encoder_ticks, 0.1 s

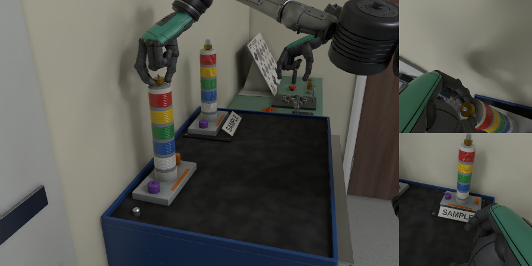R joints 54 96 -49 131 -96 44 -121, 426 -252 171, 7 49 -87, 99 -14 0, 39, tips 15 9 125, 15 84 126, 6 44 74, -10 40 66, -21 39 59. L joints 100 4 -72 34 43 -93 66, 686 145 260, 1 1 -100, -73 -69 -2, 21, tips 15 -31 124, 24 -66 126, 7 -69 126, -10 -40 66, -21 -39 60. Torso joints 350. Base. Camera 399 823 461, 26 -87 -41, -96 -28 -3
2658,3144,1486,3536,953,2554,670,39,15,9,125,15,84,126,6,44,74,-10,40,66,-21,39,59,3187,2091,1224,2433,2539,985,2804,21,15,-31,124,24,-66,126,7,-69,126,-10,-40,66,-21,-39,60,350,0,0,2048

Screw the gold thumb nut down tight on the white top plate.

2658,3146,1486,3536,954,2552,670,39,15,9,125,15,84,126,7,44,74,-10,40,66,-21,39,59,3187,2092,1224,2436,2539,983,2805,3,16,-42,121,23,-59,124,6,-60,123,-10,-40,64,-21,-39,57,350,0,0,2048
